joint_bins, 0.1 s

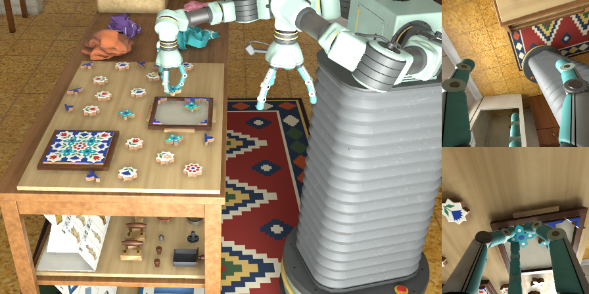R joints 77 36 -78 47 -134 104 34, 614 -385 71, 0 0 -100, -55 83 0, 21, tips 0 -8 146, 21 12 146, -21 12 146. L joints 108 42 -86 110 -115 124 -63, 422 190 310, 0 0 -100, 0 -100 0, 142, tips 0 82 147, 71 -41 147, -71 -41 147. Torso joints 351. Base. Camera 933 1459 1018, -22 -81 -54, -97 26 1

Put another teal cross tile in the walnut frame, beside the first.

126 125 128 129 127 127 135 11 128 128 128 128 128 128 128 128 128 128 128 128 128 128 128 128 255 128 128 128 128 128 128 128 128 128 128 128 128 128
